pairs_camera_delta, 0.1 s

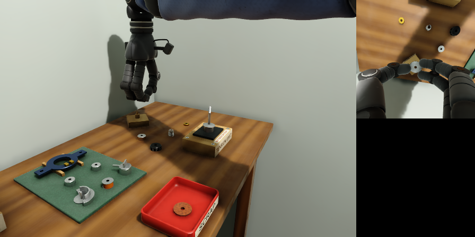R -97 -58 702, -2 93 38, -37 34 -86, 16, tips 0 -22 158, 15 17 160, -15 16 160. Base. Camera 289, 1 -93 -37

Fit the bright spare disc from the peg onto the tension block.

position x=+44 y=-1 z=-30 rotation rx=-0.1 ry=-1.1 rz=-0.6 grip=-15 thumb thumb_x=+0 thumb_y=+3 thumb_z=-1 index index_x=+0 index_y=-2 index_z=-1 middle middle_x=+0 middle_y=-2 middle_z=-1 | base forward=+0 left=+0 turn_left=+0.0
